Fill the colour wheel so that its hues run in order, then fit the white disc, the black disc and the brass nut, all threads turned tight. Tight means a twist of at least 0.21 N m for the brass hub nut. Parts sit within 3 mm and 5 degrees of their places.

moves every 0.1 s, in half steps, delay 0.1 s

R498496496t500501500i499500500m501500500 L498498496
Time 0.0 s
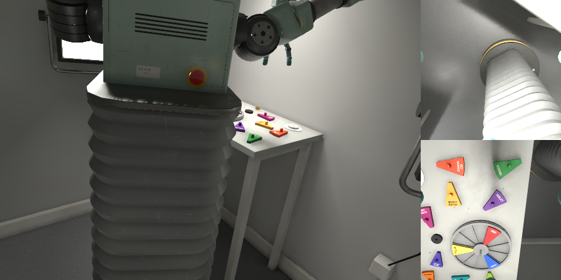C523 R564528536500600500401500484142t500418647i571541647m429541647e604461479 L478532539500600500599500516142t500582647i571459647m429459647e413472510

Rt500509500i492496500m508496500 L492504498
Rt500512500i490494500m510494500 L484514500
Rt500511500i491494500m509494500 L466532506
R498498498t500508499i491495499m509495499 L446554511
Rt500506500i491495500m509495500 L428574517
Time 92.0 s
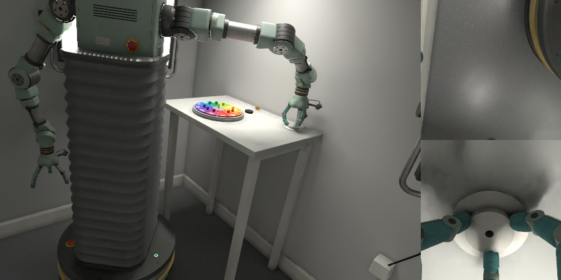C523 R616602576501600501412501452044t500468645i526515645m475515645e571508534 L330707562500600500600500495142t500582647i571459647m429459647e318580555

R496434500e500484466
R488406500e495478452
R456402507
R422416513500498500500
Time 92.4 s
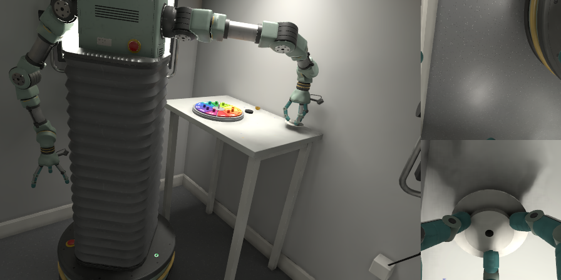C523 R615592576500600501413501451044t500468646i526515645m475515645e570504526 L330707562500600500600500495142t500582647i571459647m429459647e317580555

R394446523500494500500
R380474528500488500500
R372492530500480500500t500510497i490492496m508494497
R368498530500474502500e498498490
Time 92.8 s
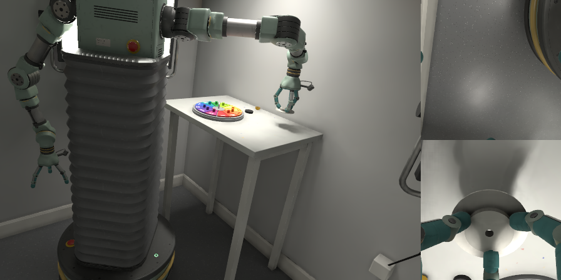C523 R594583581501600501416501446044t500468646i526515645m475515645e569500519 L330707562500600500600500495142t500582647i571459647m429459647e317580555

R368498530500470502500e500502498
R368496530500470502500e502506508
R368496528500470500500e504506522
R368498528500470500500e506512532
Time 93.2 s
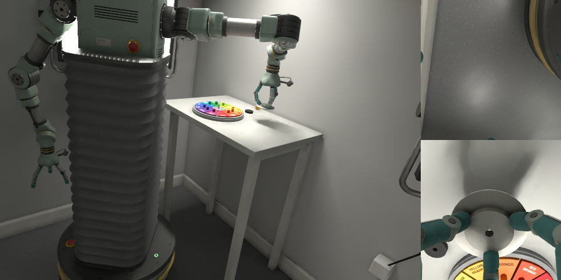C523 R574583586501600501425501433044t500468646i526515645m475514645e569500520 L330707562500600500600500495142t500582647i571459647m429459647e317580555

R368498528500470502500e509520540
R370498530500468502500
R370498530500468502500
R372498528500470500500
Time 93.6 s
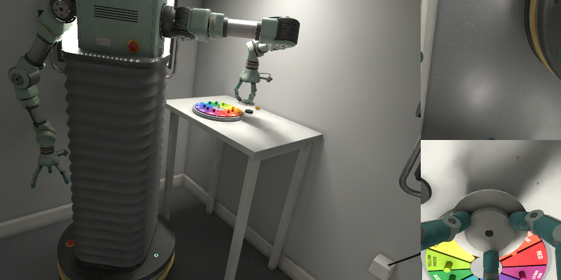C523 R551583592500600501439501421044t500468646i526515645m475514645e571504529 L330707562500600500600500495142t500582647i571459647m429459647e317580555

R376500528500472500500i490491496m507493497
R388502526500476500500
R418508517500482502500
R448512509500488502500
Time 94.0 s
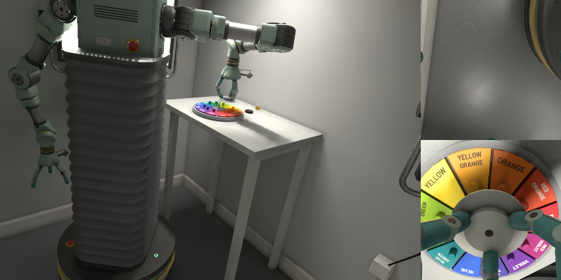C523 R530584597501600500453501412044t500468646i526514645m475514645e571510543 L330707562500600500600500495142t500582647i571459647m429459647e317580555

R476510502
hold
hold
hold
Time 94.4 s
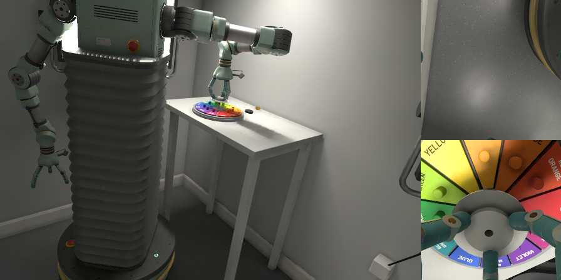C523 R526586598500600500457500410044t500468646i526514645m475514645e571511546 L330707562500600500600500495142t500582647i571459647m429459647e317580555

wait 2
R500500498
R502502498
R502506498
R500508498
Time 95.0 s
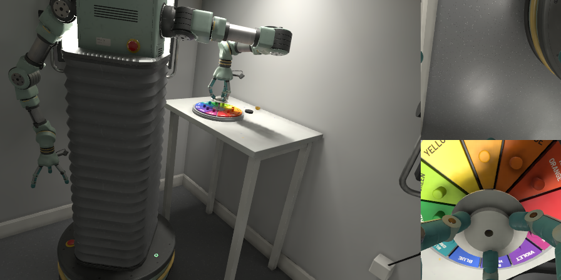C523 R526586598500600501457500410044t500468646i526514645m475514645e571511546 L330707562500600500600500495142t500582647i571459647m429459647e317580555

R500510498
R498510498
R498510498i491490496m507494498
R498512498
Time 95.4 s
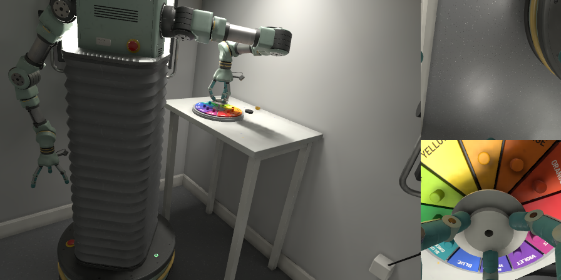C523 R526588598500600500457500410044t500468646i526514645m475514645e571512546 L330707562500600500600500495142t500582647i571459647m429459647e317580555

R500512498
R500512498
R500512498
R500512498
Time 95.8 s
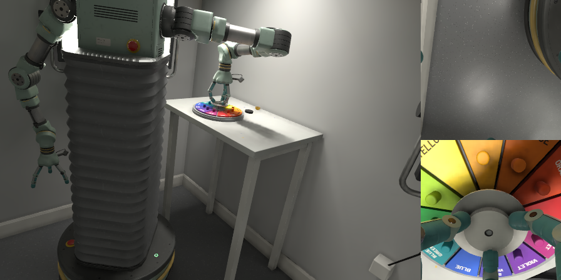C523 R526591598500600500457500410044t500468646i527514645m475514645e571513547 L330707562500600500600500495142t500582647i571459647m429459647e317580555

R500514498
R500498498
Rt500510497i488495496m509495496
hold
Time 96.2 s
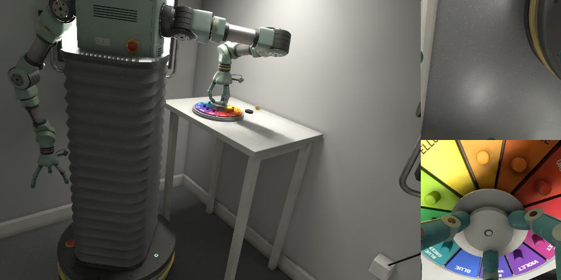C523 R526591598500600500457500410044t500468646i527513645m476514645e571513547 L330707562500600500600500495142t500582647i571459647m429459647e317580555

hold
hold
hold
R500498498i490492496
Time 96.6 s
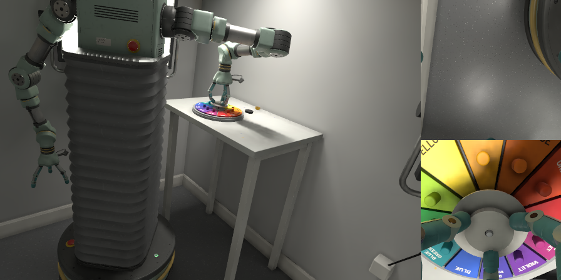C523 R526591598500600500457500410044t500468646i526515645m475514645e571513547 L330707562500600500600500495142t500582647i571459647m429459647e317580555

R500502500
R500506500
R500510498
R500512498
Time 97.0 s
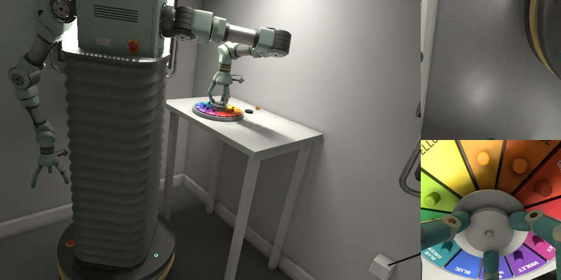C523 R526592598500600500457500410044t500468646i526515645m476515645e571513547 L330707562500600500600500495142t500582647i571459647m429459647e317580555

R500512498
R500512498
R500512498
R500512498
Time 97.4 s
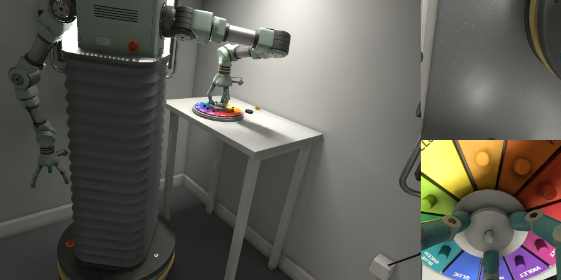C523 R526594598500600500457500410044t500468646i526515645m476515645e571514547 L330707562500600500600500495142t500582647i571459647m429459647e317580555

R500512498
R500508498
R500504498i490491496
hold
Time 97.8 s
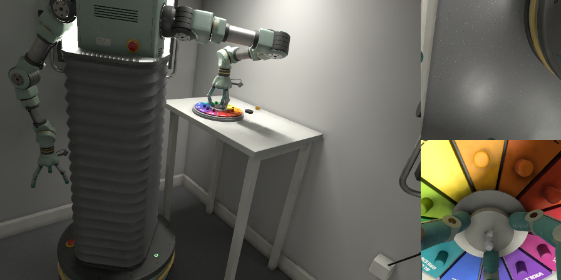C523 R526596598500600501457500410044t500468646i526515645m476515645e570514548 L330707562500600500600500495142t500582647i571459647m429459647e317580555

hold
Rt500505499i495495499m505497499
R500498498500500500500t500501500i499500500m500500501
Rt500498500i501501500m499501500
R500494498t500497500i502501500m498501500
R500484498t500496500i503502500m497502500
R502470500500498500500i503501500m498501500
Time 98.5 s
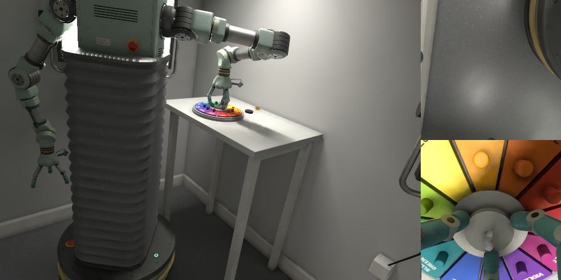C523 R526596598500600501456500410049t500466646i528516645m473516645e571514548 L330707562500600500600500495142t500582647i571459647m429459647e317580555

R516448508500488500500t500499500i503501500m497502500
R538436517500476500500t500499500i503501500m496502500
R568446533500464500500i502502501m496502501
R593468545500458500500i502502501
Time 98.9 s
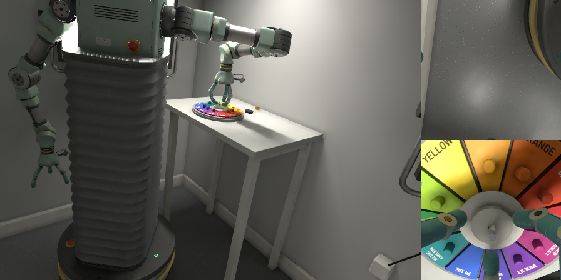C523 R530587600500600501465501406055t500464646i531517646m470518646e571511544 L330707562500600500600500495142t500582647i571459647m429459647e317580555

R609486553500454500500t500499501
R615494556500452500500m499500500
R615498556500452498500m499500500
R611502554500452498500
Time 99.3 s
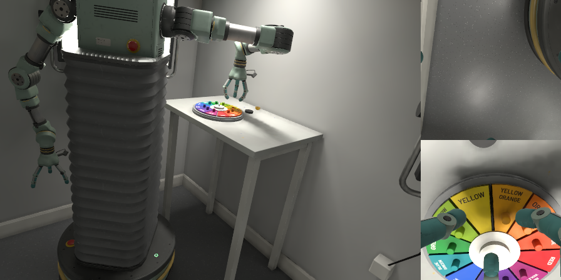C523 R549585609499600500491500400059t500462647i532519646m468519646e571510545 L330707562500600500600500495142t500582647i571459647m429459647e317580555

R599516549500454498500
R581532539500458498500
R550540523500468498500
R524536510502480498500
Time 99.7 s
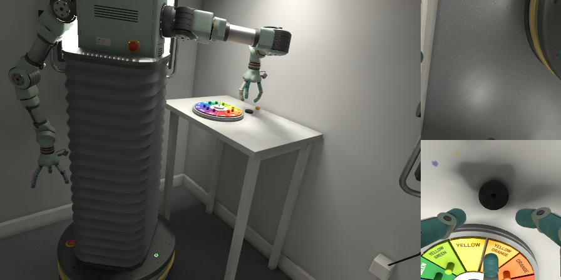C523 R566589618500600499518499402059t500462647i532519646m467519646e570513550 L330707562500600500600500495142t500582647i571459647m429459647e317580555

R504520500
hold
hold
R498498498500500500500
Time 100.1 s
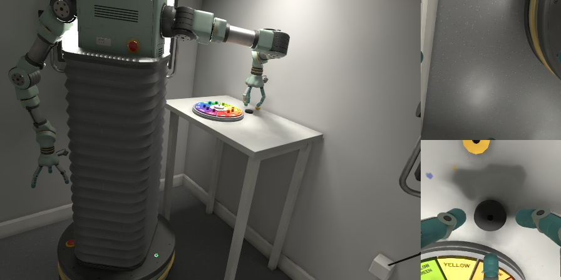C523 R568593618500600500524500403059t500462647i532519646m467519646e570514551 L330707562500600500600500495142t500582647i571459647m429459647e317580555

hold
hold
R498500498t500501499
R498506498t500505499i495497499m505497499
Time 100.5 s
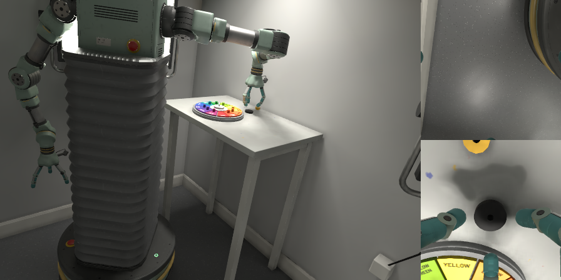C523 R568593618500600500524500403059t500462647i532519646m467519646e570514551 L330707562500600500600500495142t500582647i571459647m429459647e317580555

R496518498t500502500i499499500m501499500
R496530498t500503499i496498499m504498499
R498538498t500499501i501501501m499500501
R498538498t500499500
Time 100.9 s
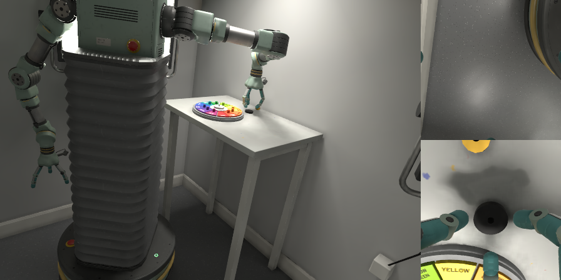C523 R568597618500600500524500403053t500466646i530517646m470517646e570516552 L330707562500600500600500495142t500582647i571459647m429459647e317580555

R500528498
R498518498t500499500
hold
hold
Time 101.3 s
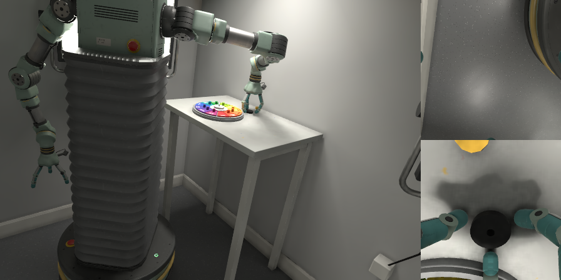C523 R568603618500600500524500403056t500464647i531518647m469518647e570517553 L330707562500600500600500495142t500582647i571459647m429459647e317580555

R498500498
hold
Rm500501500
Rt500504500i496497500m504498500
Rt500505500i495497500m505497500
R498502498t500505500
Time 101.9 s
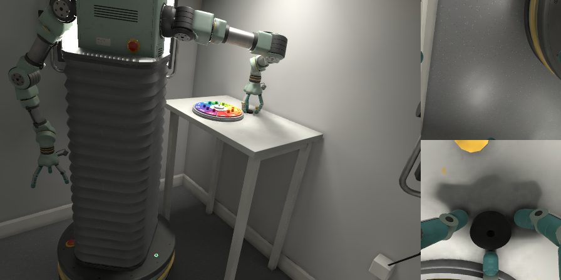C523 R568603618500600500524500403049t500468647i528516647m472516647e569517553 L330707562500600500600500495142t500582647i571459647m429459647e317580555

R498504500t500505500i495497500m505497500
Rt500505500i495497500m505497500
R498506500
Rt500503499i495497499m505497499
